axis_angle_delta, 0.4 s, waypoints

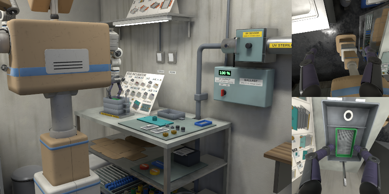R 395 -509 124, 1 0 -100, -23 97 0, 52, tips 0 -24 146, 0 44 147. L 431 124 398, 1 0 -100, -1 -100 0, 126, tips 0 75 146, 0 -74 147. Base. Camera -1263 429 458, 80 -58 -18, -59 -81 -1

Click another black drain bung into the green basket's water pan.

right position: -1.8 -0.2 7.6; rotation: 0.06 -0.29 0.96 1.2; gripper: 3.6; thumb: 0.0 -0.1 0.0; index: 0.0 -1.8 0.0
left position: 0.0 0.0 0.0
base: 0.0 0.0 0.0
